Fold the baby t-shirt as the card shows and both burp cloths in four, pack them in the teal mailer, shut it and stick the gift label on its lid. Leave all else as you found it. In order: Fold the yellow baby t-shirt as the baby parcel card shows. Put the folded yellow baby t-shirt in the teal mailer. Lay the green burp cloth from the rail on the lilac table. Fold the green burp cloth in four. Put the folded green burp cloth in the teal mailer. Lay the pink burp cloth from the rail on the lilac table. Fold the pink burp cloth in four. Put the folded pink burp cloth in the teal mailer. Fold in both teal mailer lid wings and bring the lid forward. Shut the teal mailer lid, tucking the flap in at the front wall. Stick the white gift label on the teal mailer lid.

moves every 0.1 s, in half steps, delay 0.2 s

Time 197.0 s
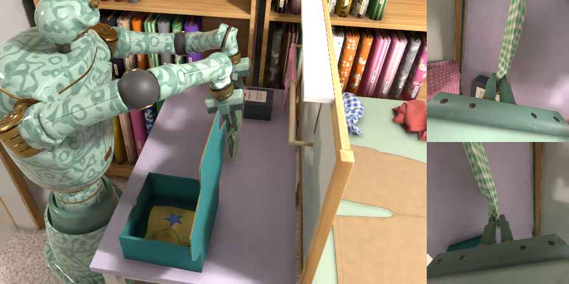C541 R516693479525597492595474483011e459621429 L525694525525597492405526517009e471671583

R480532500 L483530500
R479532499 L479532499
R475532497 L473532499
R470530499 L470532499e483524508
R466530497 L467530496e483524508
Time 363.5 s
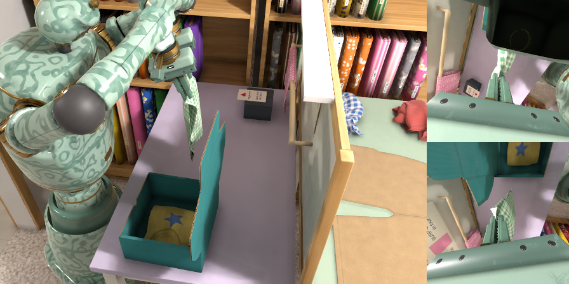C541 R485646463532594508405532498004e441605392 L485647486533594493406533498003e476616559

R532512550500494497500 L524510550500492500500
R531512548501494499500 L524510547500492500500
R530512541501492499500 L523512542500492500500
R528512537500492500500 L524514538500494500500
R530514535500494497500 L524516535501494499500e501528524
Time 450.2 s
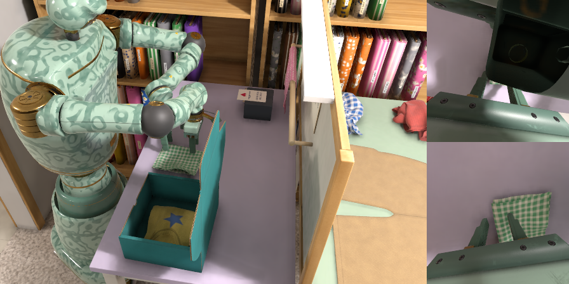C541 R484730501498600494483494402042e465650439 L460731504506600493483494402042e483666575

R500510494 L501508501
R500512492 L503510503
R500510492 L501510501
R500506494
hold
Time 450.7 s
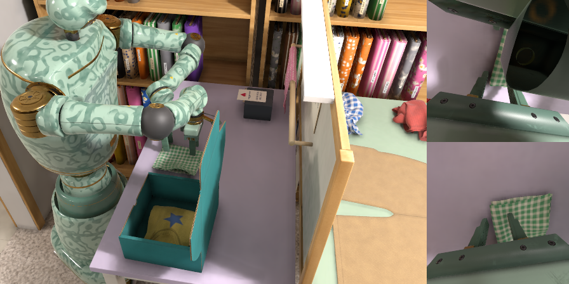C541 R484732500498600494483494402042e465651438 L461733504506600492483493402042e483668576

L500498500
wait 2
L500500500
R499500501
R497502500 L500502500
R497504500 L500504500
R499504499 L500506500499500501500
R500504500 L499506499
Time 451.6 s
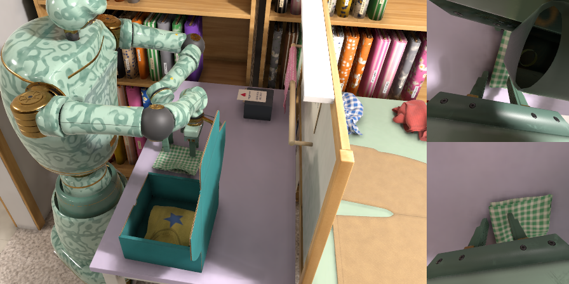C541 R484733499498600494483494402042e465652438 L461734504506600492483493402042e482669576

R500504500 L499504499
R499506501 L497504500
R497506500 L499504501
R499504499499498499494 L499504499500500500495
R499504496497498500500 L500504497
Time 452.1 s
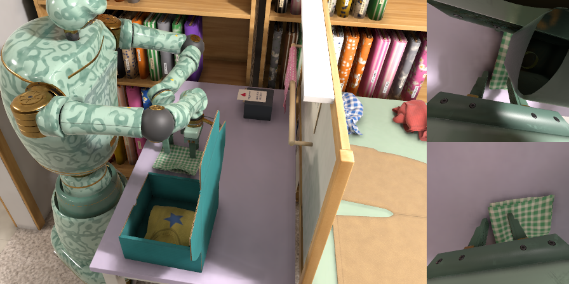C541 R484735499498600494483494402042e465653438 L461735504505600492483493402042e482670576

R499504496499500501494 L500504494499500499494
R499504496 L500502494
R497504494500500500492 L499504493497500500494
R497502494
R499504493499500501494 L499502496499500501493
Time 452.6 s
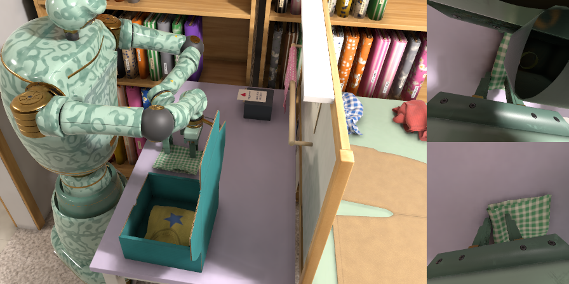C541 R484735499498600493483493402025e465653438 L461736503506599491483492402025e482671576

R499504493 L499502493
R499504493497500500493 L499504493497500500493
R499504493497500500500 L497502494
R499504493497500500493 L497504494497500500492
R497502492499502501493 L499504493499500501493
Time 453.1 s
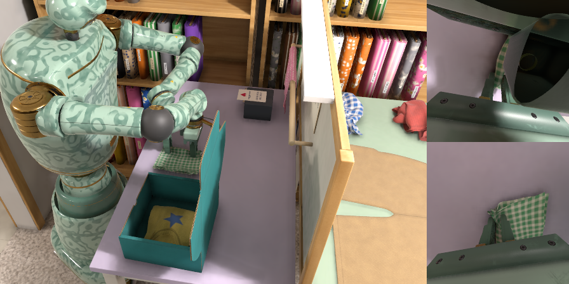C541 R484735497498600491484491402013e465652438 L461736502505599489483490402015e482671575

R497502492499502501500 L497504494499500501493
R500504494499500501500 L499504496500498500493
R500504497 L499502499500498500493
hold
L497504500
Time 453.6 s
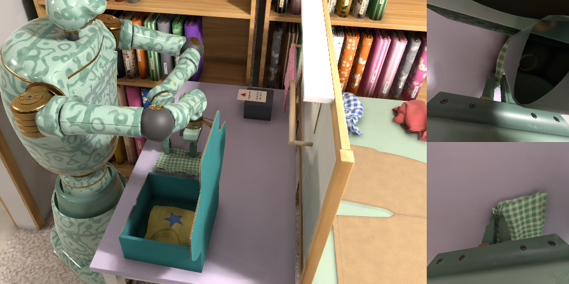C541 R483735496498599490483490402007e465652438 L460736500505599488483489402013e482672575

hold
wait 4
R501498496501500501500 L500498500503500500500
R503492494503500503500 L501492496
R504484493504502504500 L504484493504502499500
R506474492504502507490 L506474492504502499500
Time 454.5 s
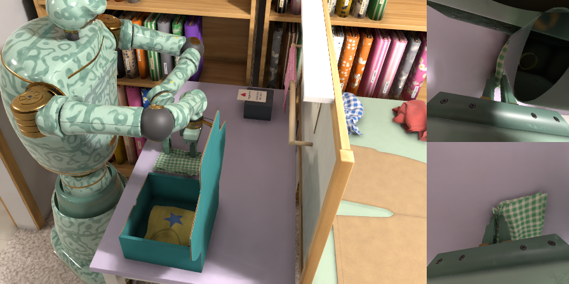C541 R484734496497599491483490402006e464651437 L461735500505599489483490402012e482671574

R509466492504502507500 L506466492506500500500
R510464490504500504500 L507464490506500500500
R511464489504502501500 L510464490
R514462489504504501500 L510462490504502499500
R514458489506504500500 L511458492506504500500
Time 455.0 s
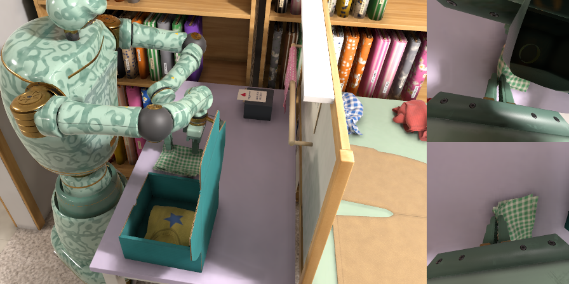C541 R486726493492600495482493402004e464647433 L463727498506600493482494402006e484663569

R514454489 L514454492506504500500
R516452490504502499500 L514452492504504499500
R514452492504504499500 L513452496504504499500
R511452494506508497500 L511452500504508499500
R510452496506512497500 L511450506506512500500e500466500
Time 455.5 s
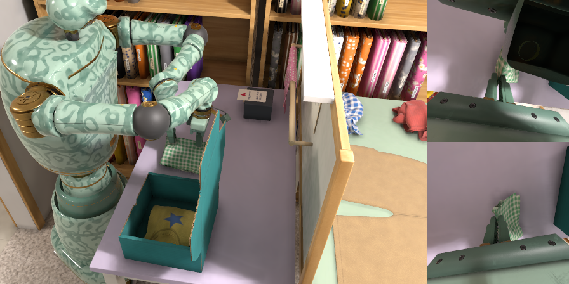C541 R490715491492600499480498402004e463641428 L467716496507600497479498402006e486653566

R508450497504516499500 L511448511506514500500e499468504
R507448499504518499500 L511448514506516497500
R507448499506518497500 L510448516506518497500
R507450499506518497500 L510450516507518499500
R506452497506518497500 L507454513507518499500
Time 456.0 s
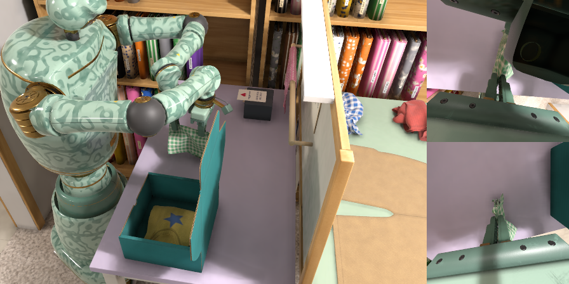C541 R492702490494600505467503406004e461635424 L470703498508600500467503406006e486643568

R504456499506518497500 L504456510506518497500
R500460494506520497500 L500458506506520497500
R496462490506522497500 L499460501506522497500
R492462486506524494500 L499462499507524496500e497478492
R487462482506526494500 L496462499507524496500
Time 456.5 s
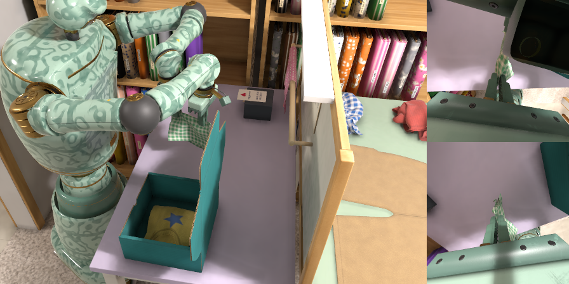C541 R492690489498599511452508413004e458631419 L472691500511599504451509413006e484634568

R486462480504526496500 L496464499507524496500
R484464479504524496500 L497464497506524497500
R484470479504524496500 L499470499504522496500
R486476480504522496500 L499474499504520496500
R489482486504520499500 L497482500506518497500
